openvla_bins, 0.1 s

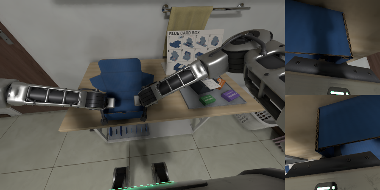R 10 39 564, -5 15 99, -100 7 -6, 9. L -204 55 553, -16 17 97, -99 -1 -16, 22. Base. Head -6 49. Camera 474, 0 -66 -75

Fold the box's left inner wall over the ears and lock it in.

128 128 128 128 128 128 0 128 128 128 128 128 128 51 128 128 128 128 128
